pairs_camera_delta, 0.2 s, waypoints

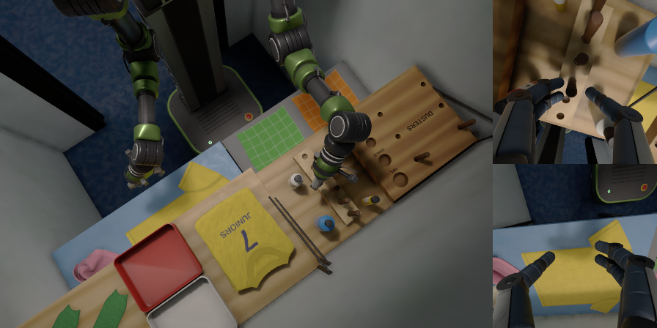R -347 49 1188, 0 18 98, 82 -56 10, 60, tips 0 -39 145, 12 38 146, -12 38 146. L 232 37 980, 16 31 94, -65 75 -14, 32, tips 0 25 145, 12 -24 147, -12 -24 146. Base. Camera 1376, 0 -19 -98

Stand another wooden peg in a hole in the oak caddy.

R: position x=+0 y=+0 z=+0 rotation rx=-0.1 ry=+0.0 rz=+0.0 grip=+1 thumb thumb_x=+0 thumb_y=+0 thumb_z=+0 index index_x=+0 index_y=+0 index_z=+0 middle middle_x=+0 middle_y=+0 middle_z=+0 | L: position x=+1 y=-2 z=+0 grip=+1 thumb thumb_x=+0 thumb_y=+1 thumb_z=+0 index index_x=+0 index_y=+0 index_z=+0 middle middle_x=+0 middle_y=+0 middle_z=+0 | base forward=+0 left=+0 turn_left=+0.0
